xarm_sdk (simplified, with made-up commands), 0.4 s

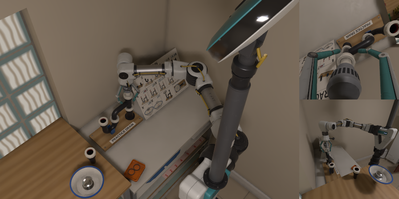R 709 -205 207, 1 2 -100, 87 50 2, 68, tips 0 -40 199, 35 21 199, -35 20 199. Base. Camera -141 495 1522, 44 -46 -77, -72 -69 0
arm.set_servo_cartesian([709.2, -205.4, 206.9, 179.0, -0.6, 119.9])
arm.set_gripper_position(332)
arm.move_thumb(0.0, -40.4, 199.5)
arm.move_index(35.2, 20.6, 199.4)
arm.move_middle(-35.1, 20.5, 199.2)
base.move(0.0, 0.0, 0.0)

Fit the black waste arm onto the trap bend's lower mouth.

arm.set_servo_cartesian([709.7, -150.1, 202.6, 176.8, -4.9, 120.3])
arm.set_gripper_position(344)
arm.move_thumb(0.0, -41.9, 199.2)
arm.move_index(36.5, 21.1, 199.4)
arm.move_middle(-36.4, 21.1, 199.3)
base.move(0.0, 0.1, 0.0)
